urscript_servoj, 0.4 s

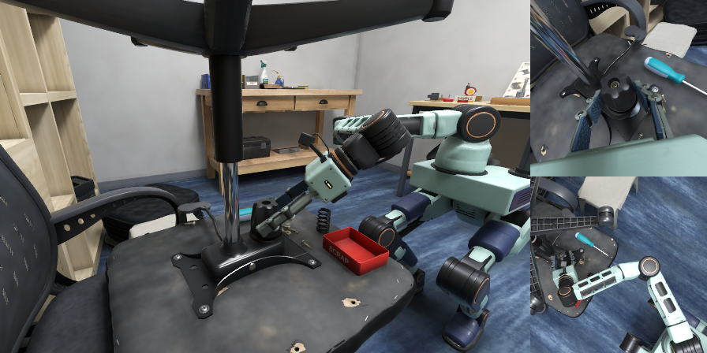R joints 38 95 98 98 37 -100 88, 705 -34 622, 59 -44 -67, -59 -80 0, 67. Torso joints 16. Base. Camera 942 390 886, -45 -83 -33, -88 47 0
servoj([0.6581, 1.6620, 1.7032, 1.7141, 0.6539, -1.7513, 1.5348])
rq_move(132)
set_torso([0.016])
set_base([0.000, 0.000, 0.0000])

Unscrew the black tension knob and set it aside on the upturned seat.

servoj([0.6891, 1.6598, 1.7008, 1.7441, 0.6650, -1.7115, 1.4890])
rq_move(150)
set_base([0.000, 0.000, 0.0003])
